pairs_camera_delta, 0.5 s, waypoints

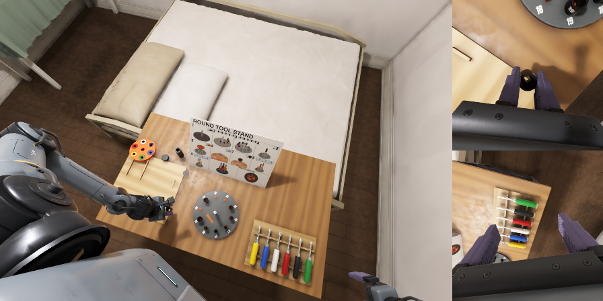R 401 430 578, 0 36 93, 12 93 -36, 94. L -262 272 893, 25 31 92, 15 92 -36, 26. Base. Camera 1012, 0 -36 -93

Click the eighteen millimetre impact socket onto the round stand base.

R: position x=+0 y=+0 z=+0 | L: position x=+128 y=-5 z=+13 rotation rx=-0.1 ry=+4.9 rz=+12.4 grip=-26
